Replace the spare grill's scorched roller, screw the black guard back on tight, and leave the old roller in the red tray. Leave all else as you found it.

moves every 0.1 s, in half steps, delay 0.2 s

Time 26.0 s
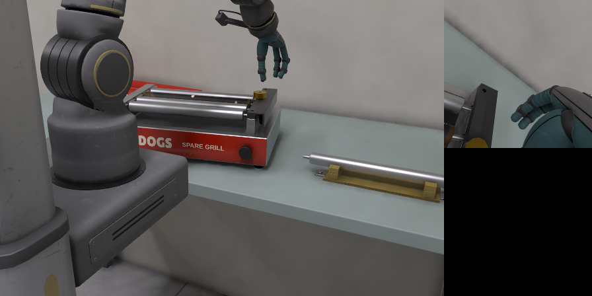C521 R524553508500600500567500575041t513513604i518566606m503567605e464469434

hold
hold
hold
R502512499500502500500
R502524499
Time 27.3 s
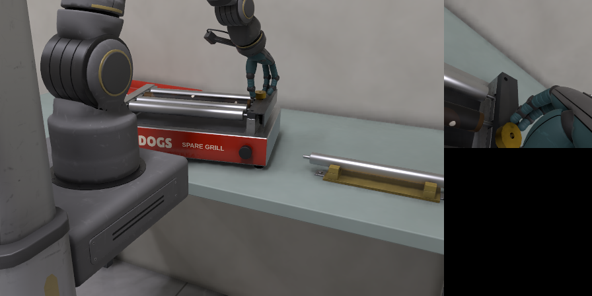C521 R520562506500600500568500573032t513517605i518561606m503562605e463470436

Rt503530487i499481492m500491496
Rt505539480i499474489m500486495
Ri499475489m500490496
Rt506538480i499473488m501489496
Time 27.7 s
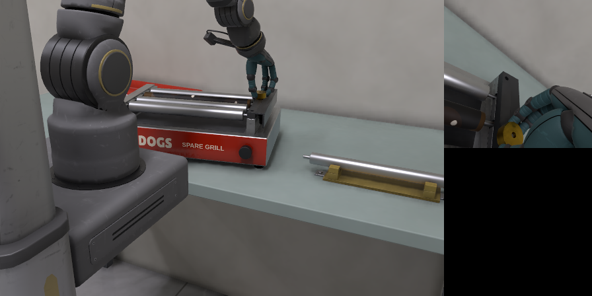C521 R520562506500600500568500573021t512523604i518557605m503556604e463470436

Rt505535482i501474489m501490496
R503500500498486501500t505533484i501477491m501491497
R503500500498470501500t504530487i499479493m501492498
R503500500498450501500t504527489i500481494m501493498
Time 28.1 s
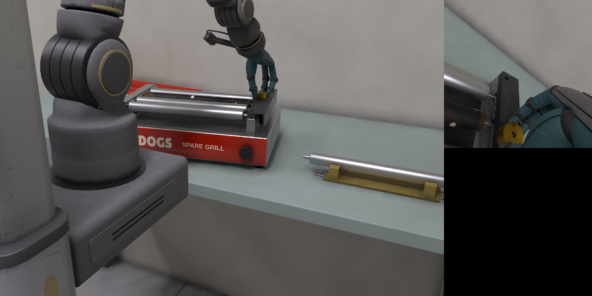C521 R520562506500600500568500573020t512524604i517557605m503555604e463470436

R501500502500436500500t503525490i498483494m501494498
R501500502501428502500t503521492i498485495m500495498e565514466
R501500502501414502500t502520493i498486495
R501500502501400502500t502519493i499485495
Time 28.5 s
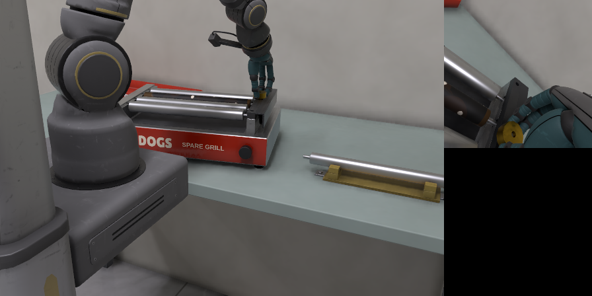C521 R520562506500600499543501590020t512523604i519557605m504556605e470470432

R501500502503404500500t502521493i499484495
R501500502503422500500i500485495
R500500500501448502500t501510497i499493498m500498499
R501500502500470500500t500501500i500501500m500501500
